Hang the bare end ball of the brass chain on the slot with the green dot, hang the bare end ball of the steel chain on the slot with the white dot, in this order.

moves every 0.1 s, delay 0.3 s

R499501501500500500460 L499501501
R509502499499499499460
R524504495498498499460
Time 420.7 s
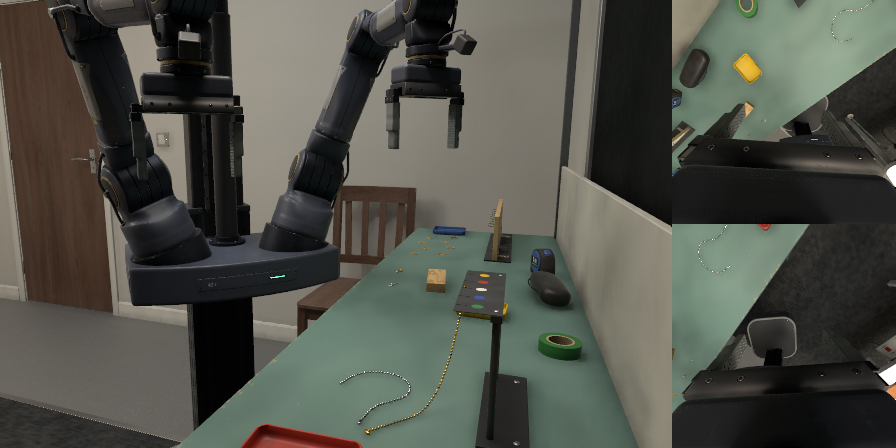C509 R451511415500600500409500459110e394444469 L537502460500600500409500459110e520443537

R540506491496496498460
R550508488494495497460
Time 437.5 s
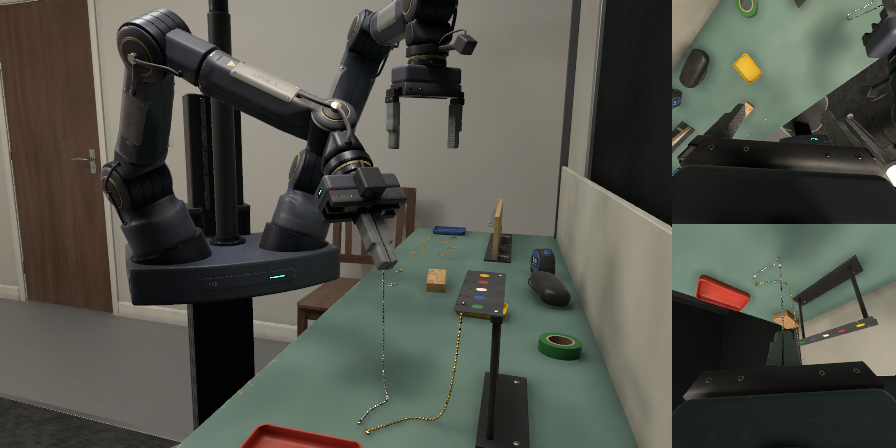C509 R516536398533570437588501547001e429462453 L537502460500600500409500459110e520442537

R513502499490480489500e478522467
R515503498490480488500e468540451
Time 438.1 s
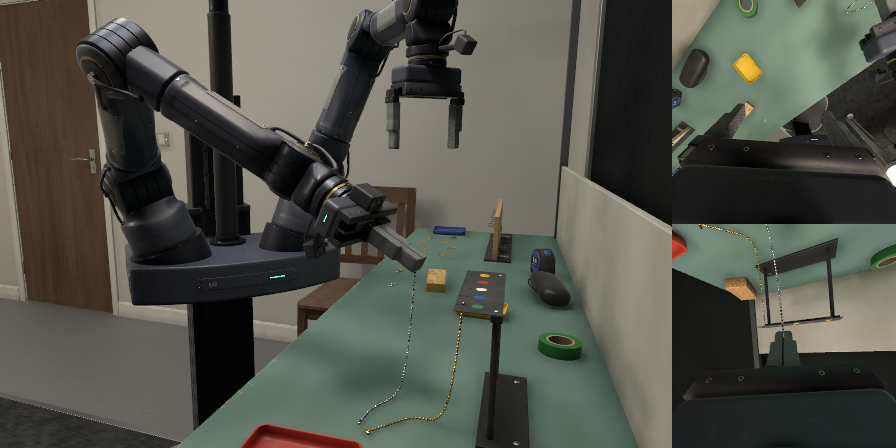C509 R526536397573543446559500580001e418469442 L537502460500600500409500459110e520442537

R512503492495488489500e480581477
R511504492496492492500e494557489
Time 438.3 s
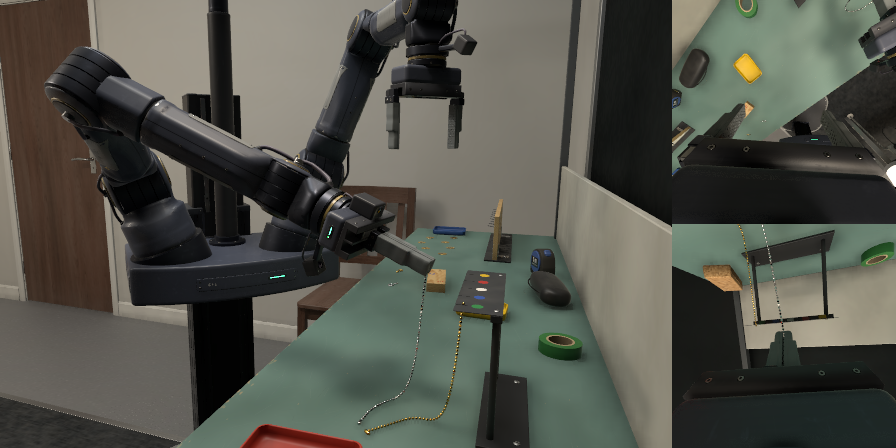C509 R529537396582534455548500587001e412481432 L537502460500600500409500459110e520442537

R511504494e505530497
R508502497e508514499
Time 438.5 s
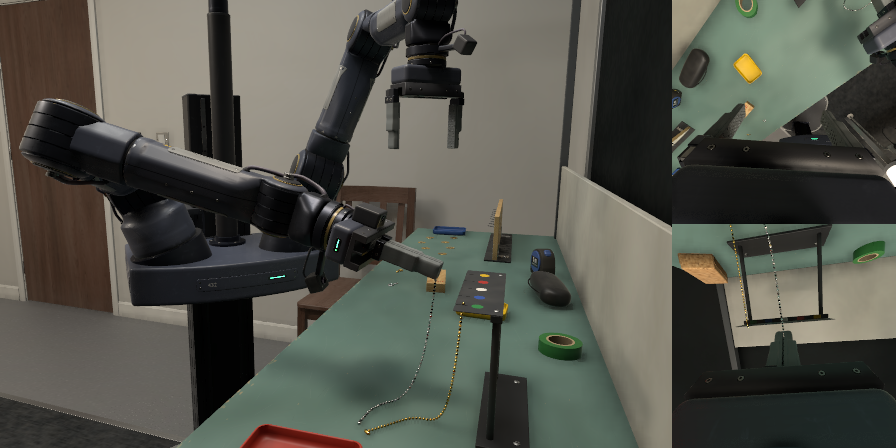C509 R532538395589526462539500592001e405498425 L537502460500600500409500459110e520443537

R504502500e504505500
Re501501500
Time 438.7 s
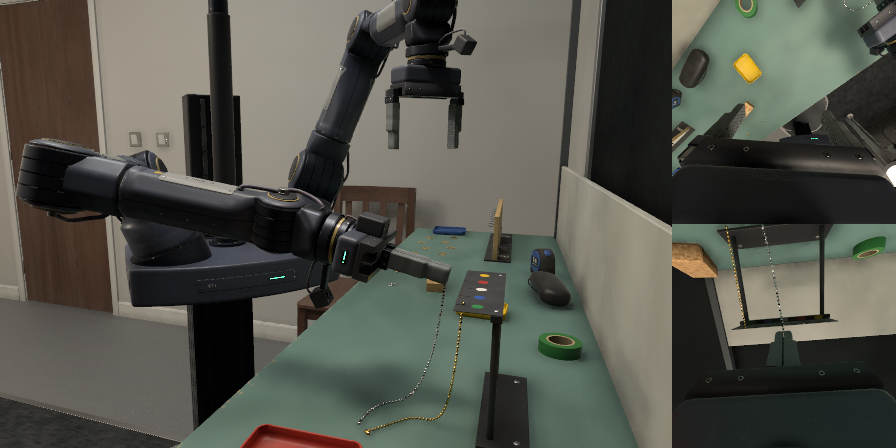C509 R534539394591522466535500594001e403511422 L537502460500600500409500459110e520443537

hold
hold
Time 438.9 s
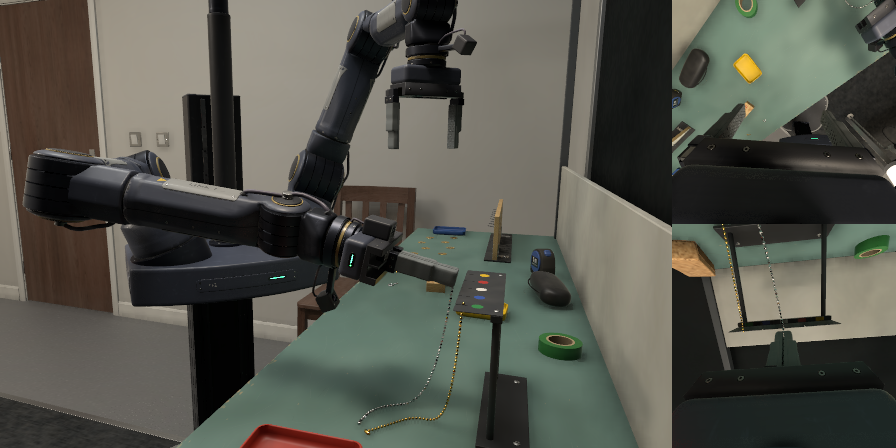C509 R536539393592521466535500594001e405514422 L537502460500600500409500459110e520443537

hold
hold
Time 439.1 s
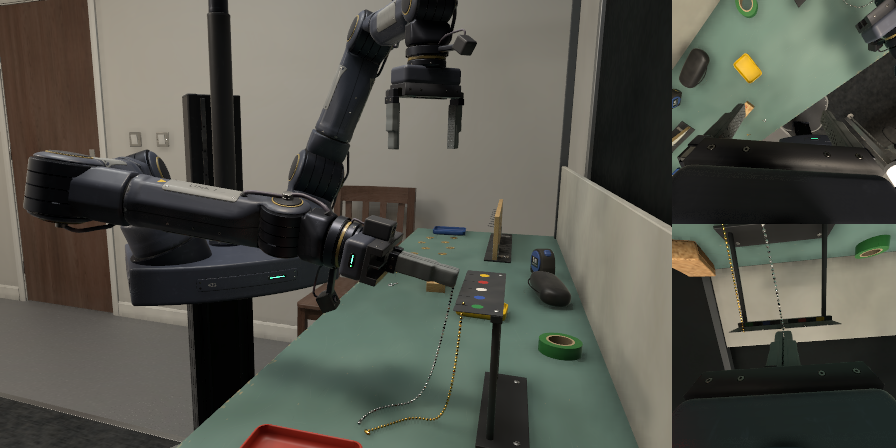C509 R536539393592521466535500594001e405515422 L537502460500600500409500459110e520443537

hold
R500501501
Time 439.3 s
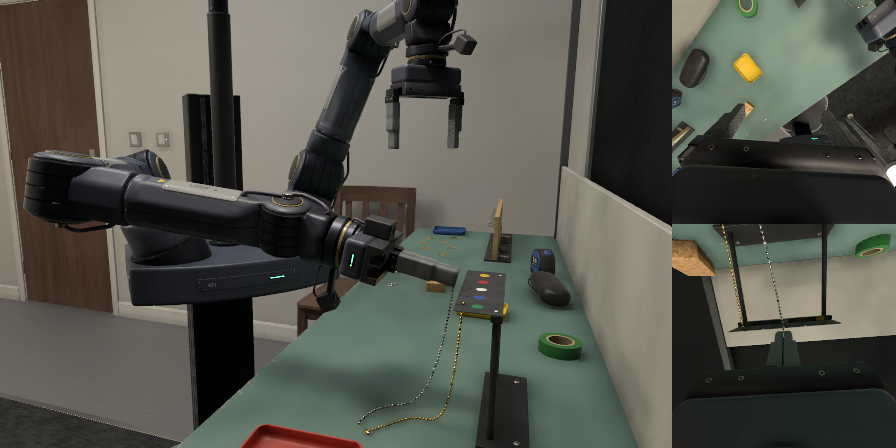C509 R536539393592521466535500594001e405515422 L537502460500600500409500459110e520442537

hold
hold
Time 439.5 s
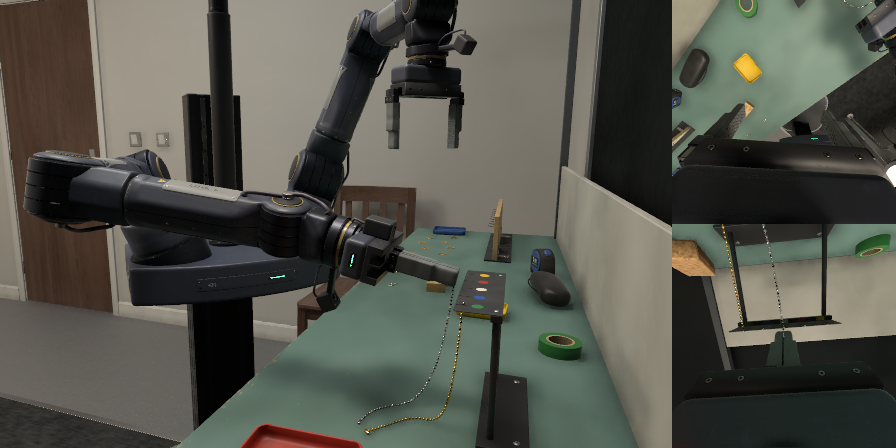C509 R536539393592521466535500594001e405515422 L537502460500600500409500459110e520442537

hold
hold
hold
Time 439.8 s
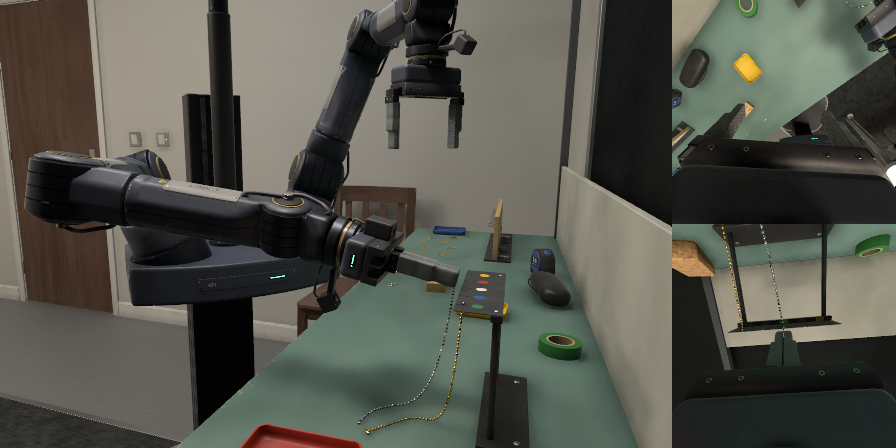C509 R536539393592521466535500594001e405515422 L537502460500600500409500459110e520442537

R501500500
R502501500
R503501500
R503501500e504503500
R502501500e503504500 Le500500499
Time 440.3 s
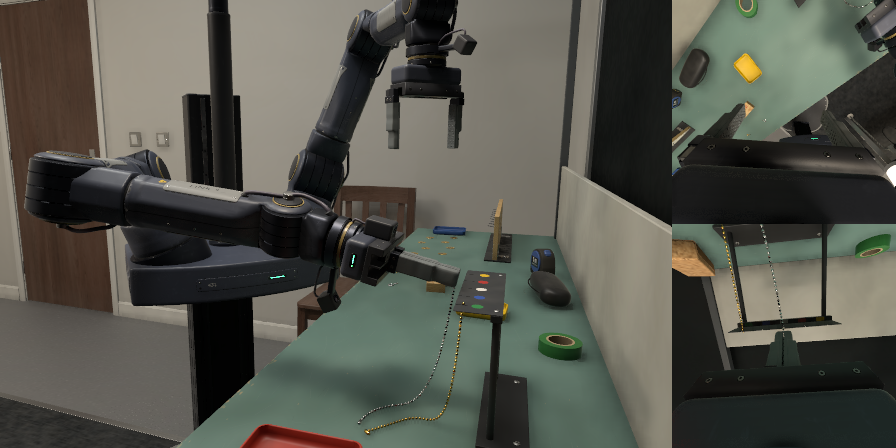C509 R536539393592521466535500594001e405515422 L537502460500600500409500459110e520442537

R501501499e503505500
R501502500e504504500
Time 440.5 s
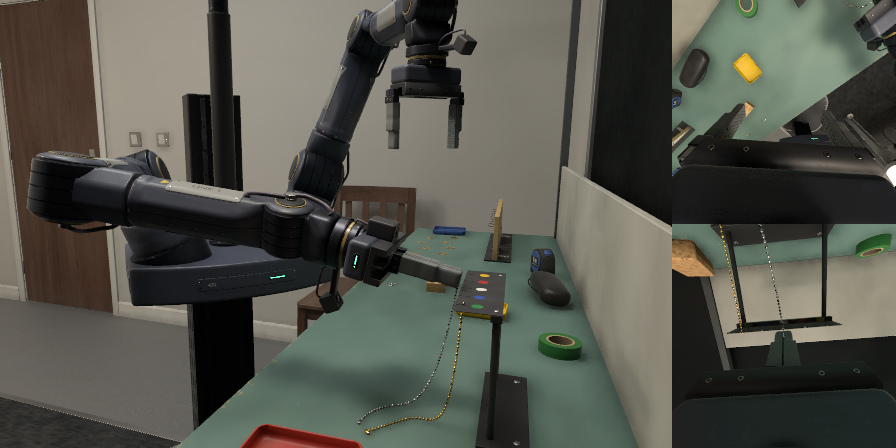C509 R537539393592521466535500594001e406515422 L537502460500600500409500459110e520442537

R502500500e503501501
R502501499e504501501 Le500503499
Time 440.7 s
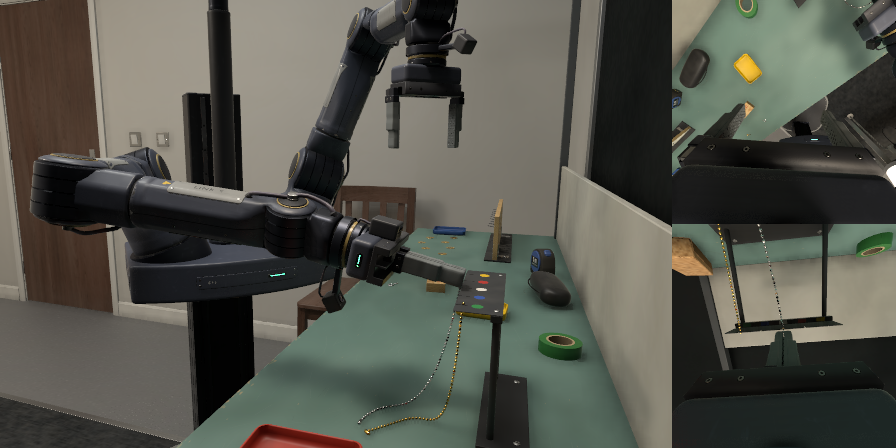C509 R538539393592521466535501594001e407516422 L537502460500600500409500459110e520442537

R503501499e503500501
R504501499e505501501 Le501496499
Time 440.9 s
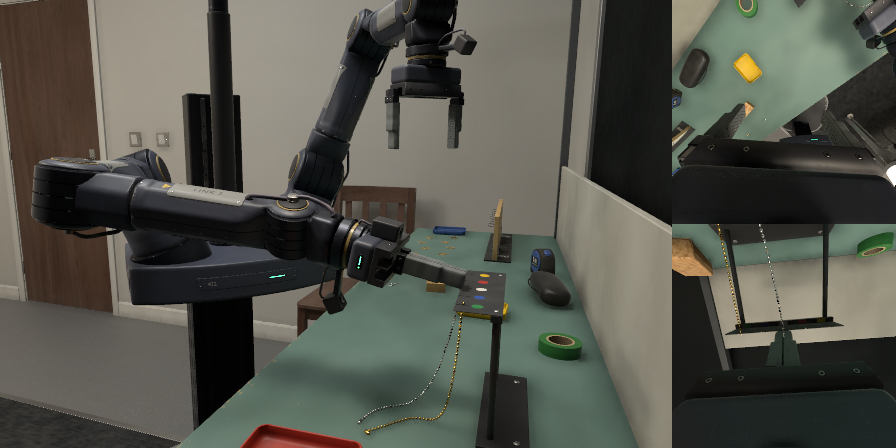C509 R538540393592521466535500594001e407517422 L537502460500600500409500459110e520442537

R503501500e505503500
Re503500500 Le500497499
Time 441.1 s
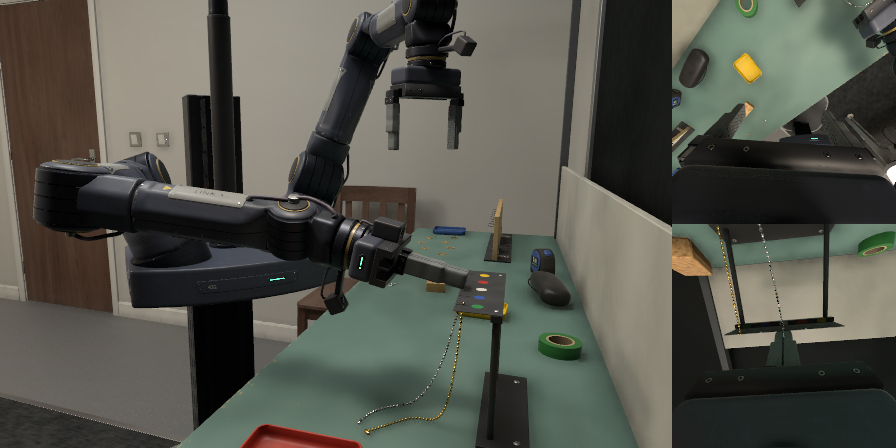C509 R538540392592521466535500594001e408518422 L537502460500600500409500459110e520444537

hold
hold
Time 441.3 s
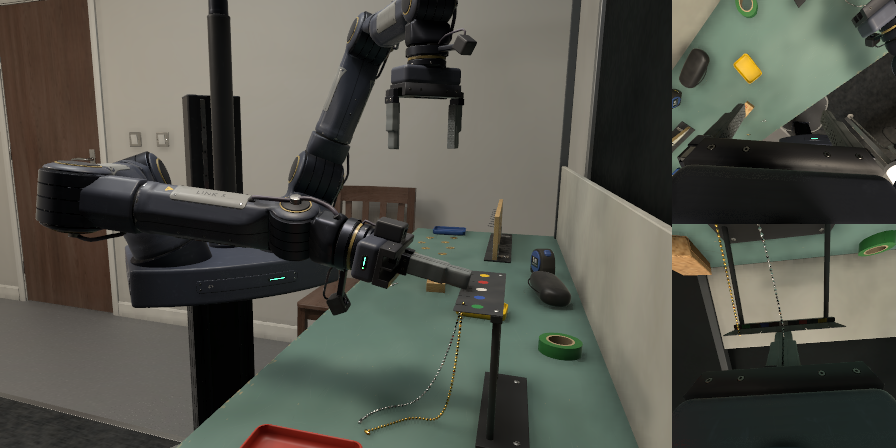C509 R539540392592521466535500594001e408519422 L537502460500600500409500459110e520443537

hold
hold
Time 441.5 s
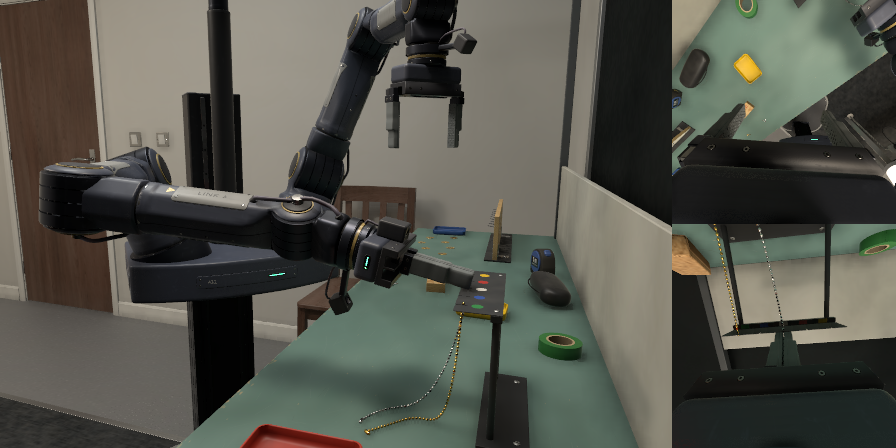C509 R540540392592521466535500594001e409519422 L537502460500600500409500459110e520441537

hold
R499500501500500500514
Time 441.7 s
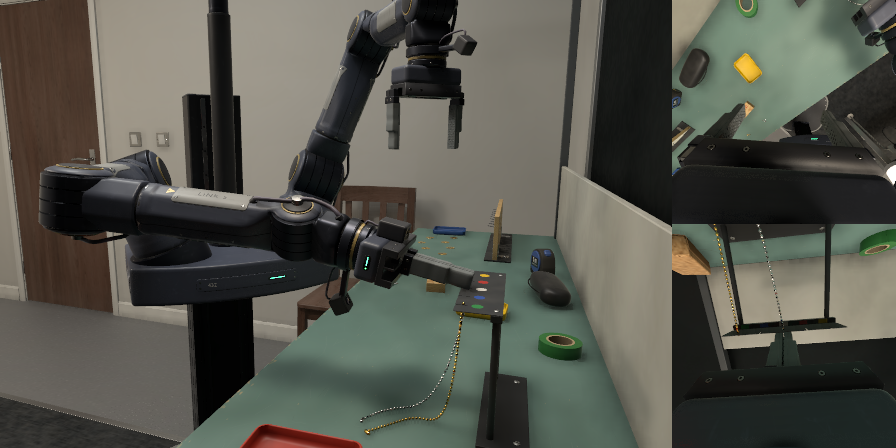C509 R540540392592521466535501594001e409519422 L537502460500600500409500459110e520443537

hold
hold
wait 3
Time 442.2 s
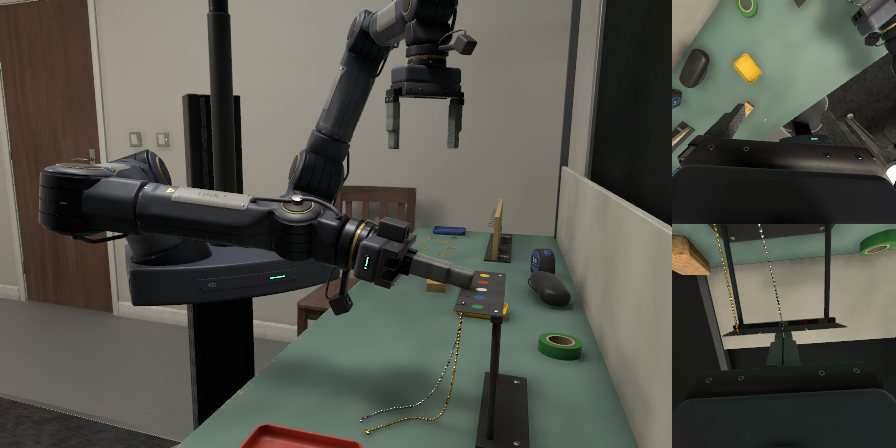C509 R540540392592521466535500594001e409519422 L537502460500600500409500459110e520443537

R497499502
R492493503e493497499
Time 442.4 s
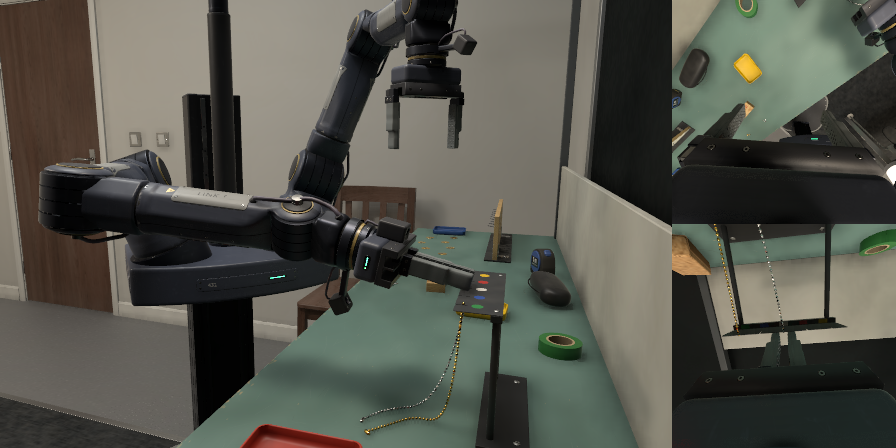C509 R540540392592521466535500594015e409519422 L537502460500600500409500459110e520443537

R485485505500500500540e486494498
R476475509e477484498
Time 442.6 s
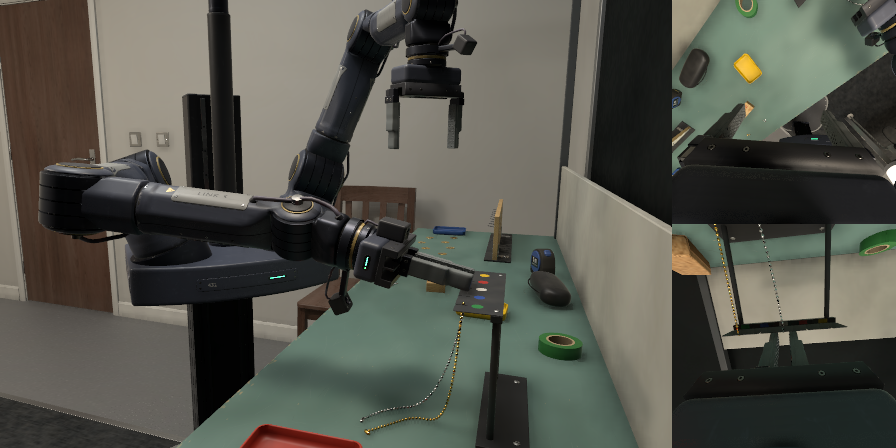C509 R540539392592521466535500594015e409519422 L537502460500600500409500459110e520443537

R471470511500500500540e470473500
R473474510500500500540
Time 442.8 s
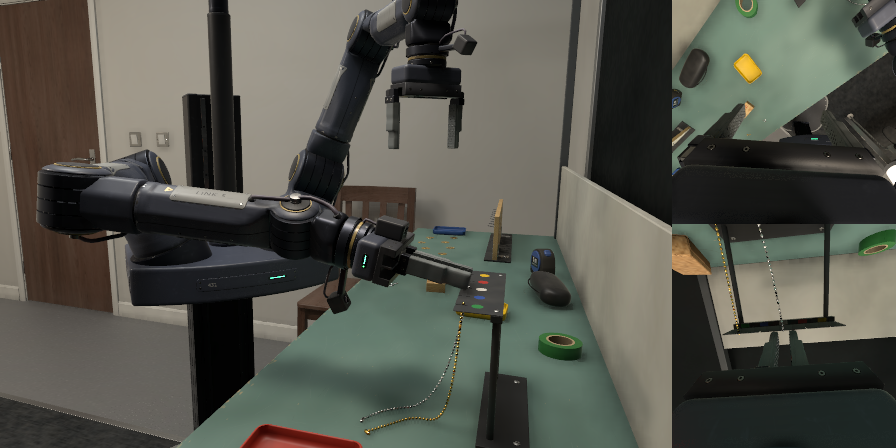C509 R539538392592521466535500594015e408519422 L537502460500600500409500459110e520443537

R481481508500500500540
R490490505500500500540
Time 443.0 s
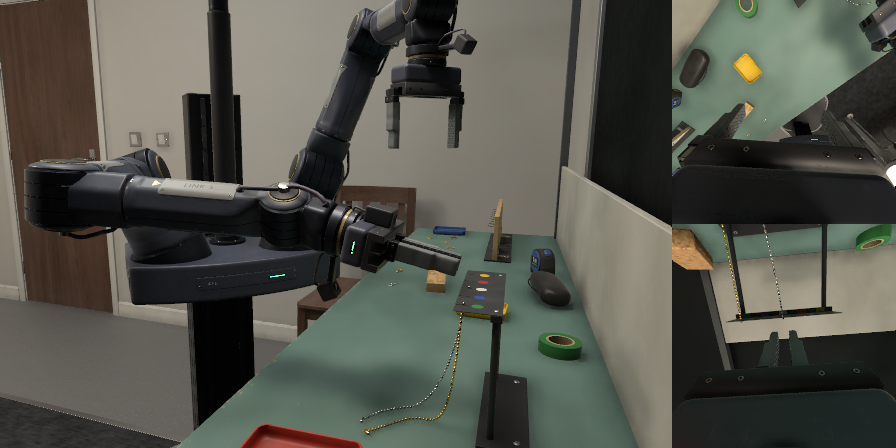C509 R534533394592521466535500594015e403516421 L537502460500600500409500459110e520442537

R496498502500500500540
R500501501500500500540
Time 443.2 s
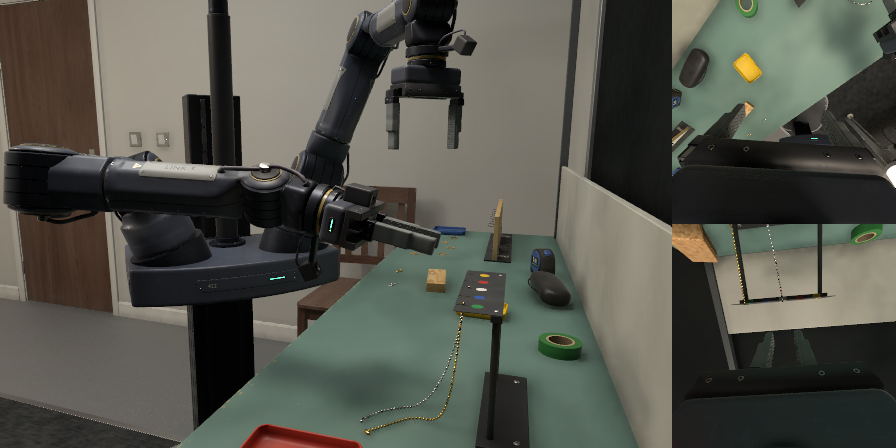C509 R529528396591521465535500594036e397511422 L537502460500600500409500459110e520443537

R500501501500500500531
hold
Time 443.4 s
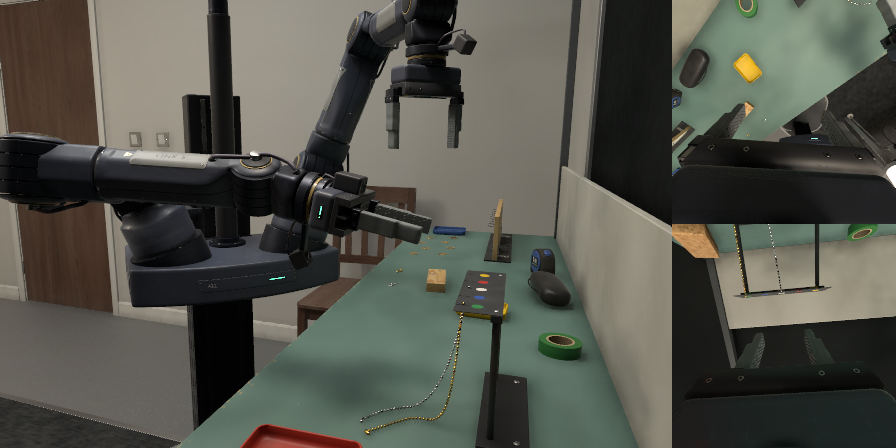C509 R526525397591521465535500594065e394509422 L537502460500600500409500459110e520443537

hold
R499500501
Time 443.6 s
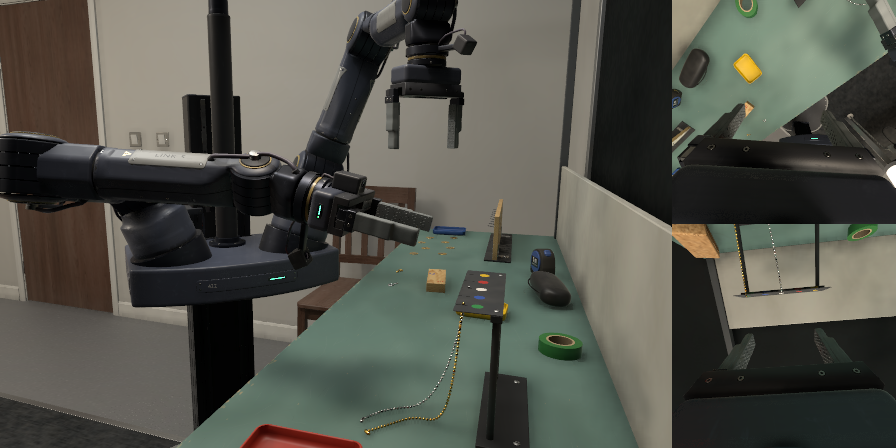C509 R526525397591521465535500594094e394509422 L537502460500600500409500459110e520443537

hold
hold
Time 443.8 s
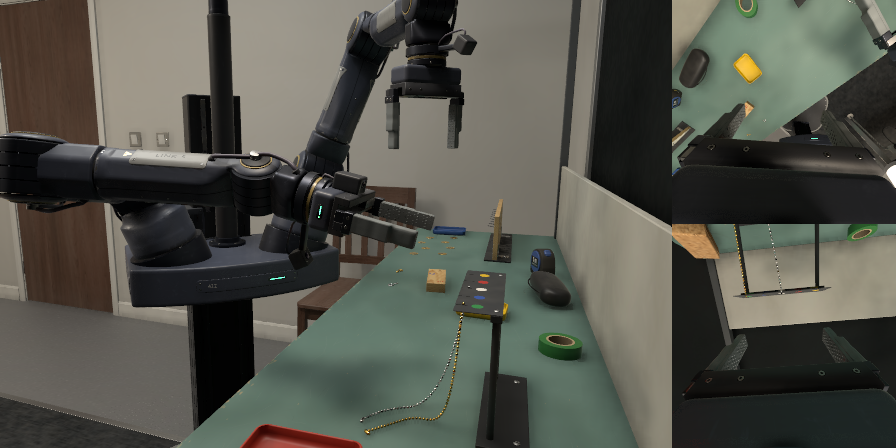C509 R526525397591521465535500594110e395509422 L537502460500600500409500459110e520443537

hold
hold
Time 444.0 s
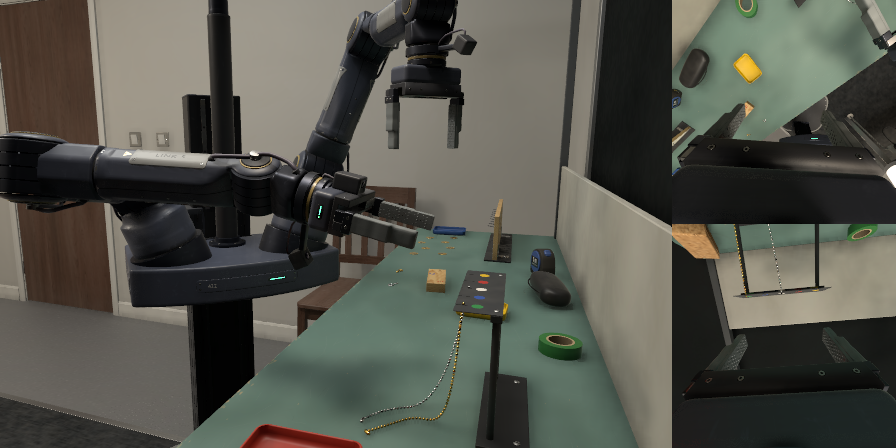C509 R526525397591521465535500594110e395508422 L537502460500600500409500459110e520443537

hold
hold
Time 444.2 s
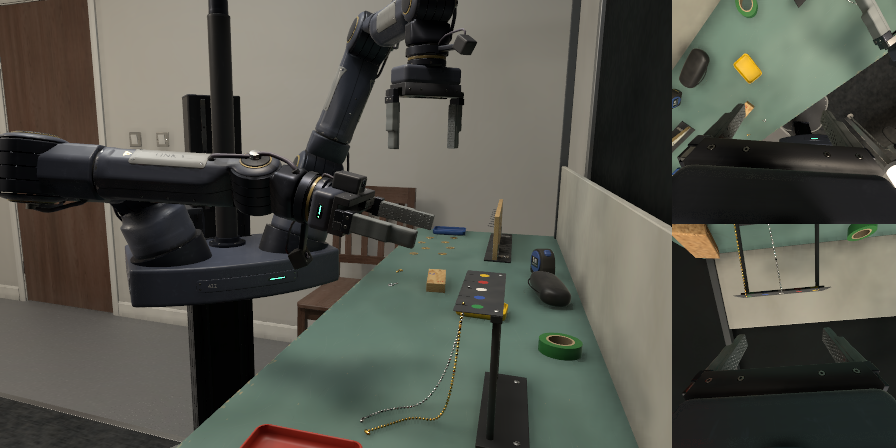C509 R526525397591521465535500594110e394508422 L537502460500600500409500459110e520443537

hold
hold
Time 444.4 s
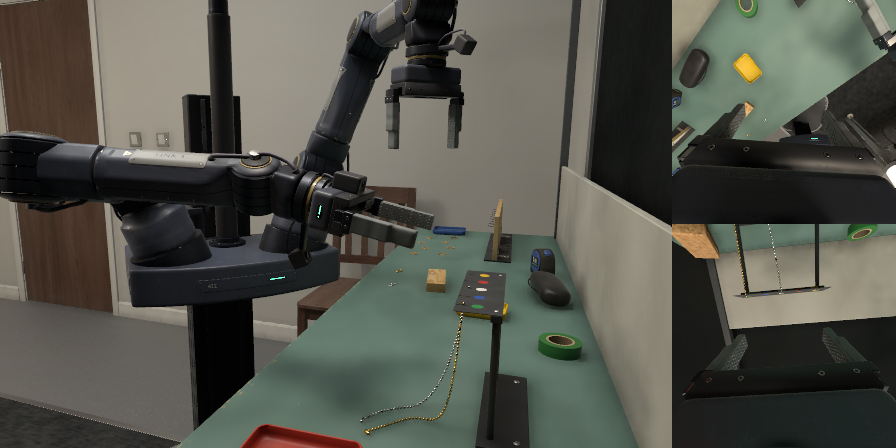C509 R526525397591521465535500594110e394508422 L537502460500600500409500459110e520443537

hold
hold
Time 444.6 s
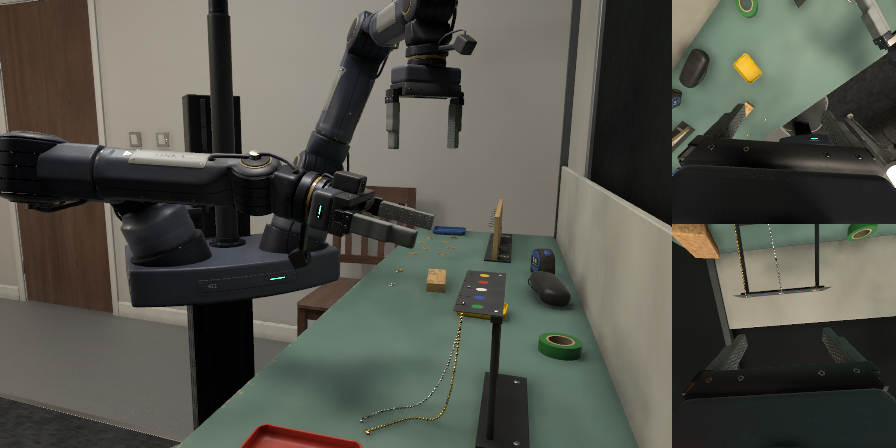C509 R526525397591521465535500594110e394508422 L537502460500600500409500459110e520443537

done
